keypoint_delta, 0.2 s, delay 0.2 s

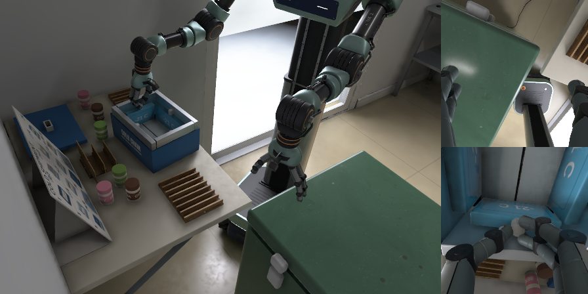R -256 823 1173, -13 99 4, -58 -4 -81, 5, tips 0 -10 145, 12 13 146, -12 11 146. L 208 720 686, 0 100 0, -81 0 58, 126, tips 0 75 145, 12 -74 147, -12 -74 147. Base. Camera 1806, 4 66 75, 100 -7 0

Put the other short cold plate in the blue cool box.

R501501500502501503497500496t500498500i500502500m500502500 L500500500 B500500500
